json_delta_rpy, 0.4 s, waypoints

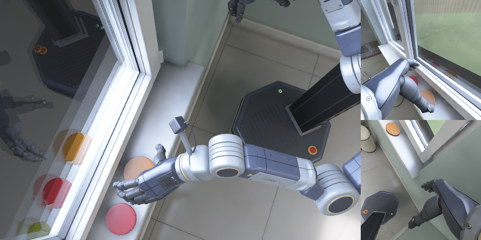R 313 -197 271, -38 14 -91, 86 -31 -41, 96, tips 15 -12 123, 21 106 124, 4 106 125, -13 107 122, -28 104 102. L 736 29 210, 31 -49 -82, -92 -37 -12, 96, tips 15 19 119, 21 -112 120, 4 -113 122, -13 -114 118, -29 -111 97. Camera 680 142 970, -10 -23 -97, -92 40 0

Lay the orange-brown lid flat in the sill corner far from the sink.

{"right": {"position": {"x": -4.3, "y": -1.7, "z": -0.1}, "rotation": {"roll": 0.2, "pitch": 1.0, "yaw": -0.3}}, "left": {"position": {"x": 19.5, "y": -18.0, "z": 3.1}, "rotation": {"roll": -3.3, "pitch": -2.2, "yaw": 2.2}, "thumb": {"thumb_x": 0.4, "thumb_y": -0.9, "thumb_z": 0.0}, "index": {"index_x": 0.4, "index_y": -0.5, "index_z": 0.1}, "middle": {"middle_x": 0.0, "middle_y": 0.6, "middle_z": -0.2}, "ring": {"ring_x": -0.1, "ring_y": 0.0, "ring_z": 0.0}, "little": {"little_x": 0.7, "little_y": 0.0, "little_z": 0.3}}}
